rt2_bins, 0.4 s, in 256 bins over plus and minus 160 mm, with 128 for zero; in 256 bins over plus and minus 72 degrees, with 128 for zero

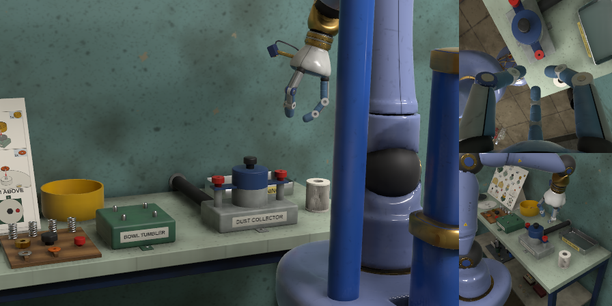R 432 2 244, 0 30 -95, 58 -78 -25, 34, tips 0 -25 147, 21 12 146, -21 13 146. Base. Camera -1069 747 521, 91 -36 -22, -36 -93 1

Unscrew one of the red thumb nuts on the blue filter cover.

0 135 142 127 124 128 130 194 128 128 128 128 128 128 128 128 128 128 128 128
